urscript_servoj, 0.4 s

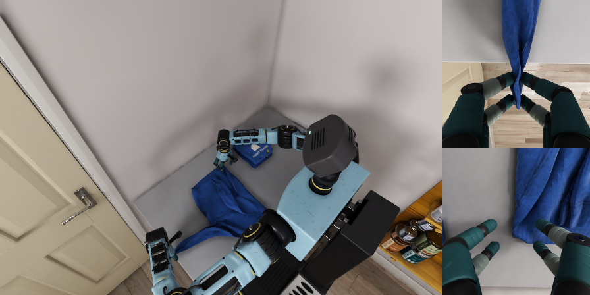R joints 64 11 -76 54 65 -81 -50, 559 -79 42, 0 0 -100, -4 100 0, 50, tips 18 -33 131, 19 33 131, -19 33 131, -19 -33 131. L joints 32 87 -60 106 79 -64 20, 370 443 52, 1 0 -100, -100 0 -1, 1, tips 18 11 129, 19 -7 128, -19 -8 129, -19 8 129. Torso joints 746. Base. Camera -25 480 1146, 48 -44 -76, -69 -72 -2
servoj([1.1145, 0.1952, -1.3332, 0.9511, 1.1282, -1.4221, -0.8767]) # right
rq_move(141) # right
set_thumb([0.018, -0.033, 0.131]) # right
set_index([0.019, 0.033, 0.131]) # right
set_middle([-0.019, 0.033, 0.131]) # right
set_ring([-0.019, -0.033, 0.131]) # right
servoj([0.5585, 1.5250, -1.0396, 1.8474, 1.3842, -1.1152, 0.3540]) # left
rq_move(252) # left
set_thumb([0.018, 0.011, 0.129]) # left
set_index([0.019, -0.007, 0.128]) # left
set_middle([-0.019, -0.008, 0.129]) # left
set_ring([-0.019, 0.008, 0.129]) # left
set_torso([0.746])
set_base([0.000, 0.000, 0.0000])

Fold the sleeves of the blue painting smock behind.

servoj([1.1039, 0.2043, -1.3239, 0.9548, 1.1345, -1.4072, -0.8762]) # right
rq_move(165) # right
set_thumb([0.018, -0.030, 0.131]) # right
set_index([0.019, 0.029, 0.131]) # right
set_middle([-0.019, 0.028, 0.130]) # right
set_ring([-0.019, -0.028, 0.130]) # right
servoj([0.5586, 1.5250, -1.0396, 1.8472, 1.3845, -1.1153, 0.3551]) # left
rq_move(255) # left
set_thumb([0.018, -0.007, 0.120]) # left
set_index([0.019, 0.018, 0.113]) # left
set_middle([-0.019, 0.017, 0.113]) # left
set_ring([-0.019, -0.017, 0.113]) # left
